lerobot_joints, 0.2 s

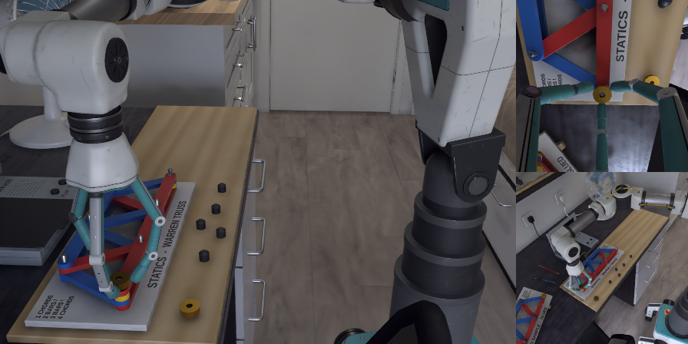R joints 101 -1 -101 65 -82 81 107, 565 168 69, 0 1 -100, -73 68 1, 29, tips 0 -21 198, 18 11 199, -19 11 199. Torso joints 257. Base. Camera 495 778 513, -16 -88 -44, -98 19 0
{"j1.pos": 100.5, "j2.pos": -0.7, "j3.pos": -101.3, "j4.pos": 64.7, "j5.pos": -81.8, "j6.pos": 81.0, "j7.pos": 107.3, "grip.pos": 17, "thumb_x.pos": 0.0, "thumb_y.pos": -20.6, "thumb_z.pos": 198.5, "index_x.pos": 17.8, "index_y.pos": 10.6, "index_z.pos": 199.4, "middle_x.pos": -18.9, "middle_y.pos": 10.7, "middle_z.pos": 199.0, "t1.pos": 256.8, "forward.pos": 0.0, "left.pos": 0.0, "turn_left.pos": 0.0}

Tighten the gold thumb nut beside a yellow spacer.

{"j1.pos": 99.9, "j2.pos": -0.6, "j3.pos": -100.2, "j4.pos": 64.9, "j5.pos": -83.2, "j6.pos": 81.7, "j7.pos": 71.7, "grip.pos": 18, "thumb_x.pos": 0.0, "thumb_y.pos": -21.6, "thumb_z.pos": 199.5, "index_x.pos": 19.6, "index_y.pos": 11.6, "index_z.pos": 199.6, "middle_x.pos": -19.0, "middle_y.pos": 10.9, "middle_z.pos": 199.0, "t1.pos": 256.8, "forward.pos": 0.0, "left.pos": 0.0, "turn_left.pos": 0.0}
